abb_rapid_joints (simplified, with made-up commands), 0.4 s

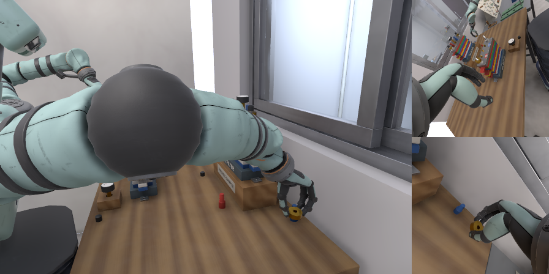R joints 112 84 -107 99 -128 58 -125, 625 -365 866, 1 0 -100, 95 -30 1, 22, tips 13 21 104, 20 54 105, 5 56 105. L joints 99 127 -64 122 -62 84 116, 371 338 1042, 0 0 -100, -50 87 0, 34, tips 13 -16 104, 20 -62 105, 5 -63 105. Torso joints 136. Base. Camera 221 -668 1180, 50 82 -28, 84 -53 -5
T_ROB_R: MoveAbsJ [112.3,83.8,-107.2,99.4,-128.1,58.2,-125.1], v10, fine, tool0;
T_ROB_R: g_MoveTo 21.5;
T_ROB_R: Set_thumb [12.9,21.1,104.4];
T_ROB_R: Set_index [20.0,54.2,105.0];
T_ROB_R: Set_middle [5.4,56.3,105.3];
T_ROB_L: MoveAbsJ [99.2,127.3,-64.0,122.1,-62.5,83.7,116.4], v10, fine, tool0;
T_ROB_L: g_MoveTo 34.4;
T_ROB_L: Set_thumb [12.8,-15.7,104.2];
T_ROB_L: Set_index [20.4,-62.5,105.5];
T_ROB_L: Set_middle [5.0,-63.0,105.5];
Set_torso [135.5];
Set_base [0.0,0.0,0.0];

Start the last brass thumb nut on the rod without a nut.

T_ROB_R: MoveAbsJ [121.8,82.1,-106.5,115.0,-134.1,74.7,-116.5], v300, fine, tool0;
T_ROB_R: g_MoveTo 6.3;
T_ROB_R: Set_thumb [14.0,36.1,100.5];
T_ROB_R: Set_index [19.0,48.2,103.0];
T_ROB_R: Set_middle [5.5,48.3,102.3];
T_ROB_L: MoveAbsJ [99.2,127.2,-64.1,122.1,-62.5,83.6,116.4], v10, fine, tool0;
T_ROB_L: g_MoveTo 34.5;
T_ROB_L: Set_thumb [13.0,-15.8,104.2];
T_ROB_L: Set_middle [4.9,-63.1,105.4];
